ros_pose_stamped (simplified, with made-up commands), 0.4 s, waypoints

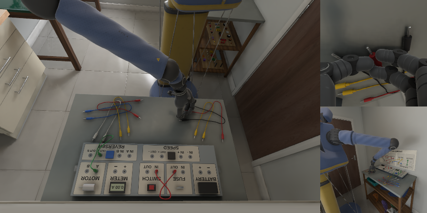R 579 -182 16, 17 35 -92, -67 72 15, 0, tips 0 -11 159, 15 12 161, -15 3 158. Base. Camera 961 -482 793, -49 17 -86, 21 97 8
pose: {position: {x: 0.5793, y: -0.1819, z: 0.0158}, orientation: {x: -0.345, y: 0.918, z: 0.136, w: 0.143}}
gripper: {position: 0.0000}
thumb: {thumb_x: 0.0000, thumb_y: -0.0112, thumb_z: 0.1587}
index: {index_x: 0.0152, index_y: 0.0119, index_z: 0.1606}
middle: {middle_x: -0.0152, middle_y: 0.0033, middle_z: 0.1579}
base: {forward: 0.0000, left: 0.0000, turn_left: 0.000}

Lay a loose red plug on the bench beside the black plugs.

pose: {position: {x: 0.5799, y: -0.1820, z: 0.0096}, orientation: {x: -0.345, y: 0.918, z: 0.136, w: 0.143}}
thumb: {thumb_x: 0.0000, thumb_y: -0.0091, thumb_z: 0.1577}
index: {index_x: 0.0152, index_y: 0.0039, index_z: 0.1555}
middle: {middle_x: -0.0152, middle_y: 0.0043, middle_z: 0.1584}
base: {forward: 0.0000, left: 0.0001, turn_left: 0.000}
